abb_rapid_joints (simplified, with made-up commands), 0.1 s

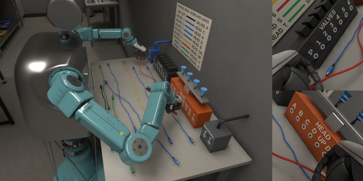R joints 58 42 -54 113 41 -77 41, 528 -160 57, 0 1 -100, 96 29 1, 0, tips 18 38 105, 19 52 108, 7 45 62. L joints 42 72 -36 95 78 -53 -3, 524 428 57, 1 -1 -100, -95 31 -1, 0, tips 17 -37 106, 19 -53 107, 7 -45 63. Torso joints 284. Base. Camera 174 -790 716, 20 78 -60, 97 -25 0
T_ROB_R: MoveAbsJ [57.7,41.5,-54.5,112.6,40.5,-76.7,40.6], v10, fine, tool0;
T_ROB_R: g_MoveTo 0.0;
T_ROB_R: Set_thumb [17.5,37.8,105.3];
T_ROB_R: Set_index [19.0,52.3,107.7];
T_ROB_R: Set_middle [6.8,45.0,62.5];
T_ROB_L: MoveAbsJ [42.0,71.9,-35.6,94.9,77.5,-53.2,-3.5], v10, fine, tool0;
T_ROB_L: g_MoveTo 0.0;
T_ROB_L: Set_thumb [17.4,-37.2,105.9];
T_ROB_L: Set_index [19.3,-52.9,107.4];
T_ROB_L: Set_middle [6.6,-45.0,62.5];
Set_torso [284.1];
Set_base [0.0,0.0,0.0];

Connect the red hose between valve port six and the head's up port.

T_ROB_R: MoveAbsJ [58.2,42.2,-54.4,110.6,46.5,-71.4,31.2], v80, fine, tool0;
T_ROB_R: Set_thumb [19.6,49.7,99.2];
T_ROB_R: Set_index [21.4,41.0,100.2];
T_ROB_R: Set_middle [6.8,45.0,62.4];
T_ROB_L: MoveAbsJ [43.7,68.8,-36.0,96.1,80.0,-55.5,-9.9], v200, fine, tool0;
T_ROB_L: Set_thumb [18.6,-42.4,103.4];
T_ROB_L: Set_index [20.2,-47.6,104.4];
T_ROB_L: Set_middle [6.5,-45.0,62.4];
Set_base [-0.2,0.0,0.0];
